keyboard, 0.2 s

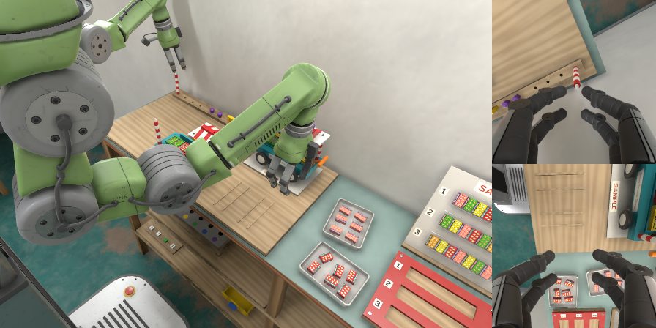R 125 561 542, 0 100 0, 65 0 76, 51, tips 18 -33 147, 18 34 147, -18 33 147, -18 -33 147. L -236 581 1138, 18 98 9, -36 -2 93, 20, tips 18 18 147, 18 -18 146, -18 -18 147, -18 18 147. Base. Camera 732, 3 69 72, 100 -4 0

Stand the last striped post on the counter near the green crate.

R> x1 L> d5 f3 w7 k1 e1 l1 x1
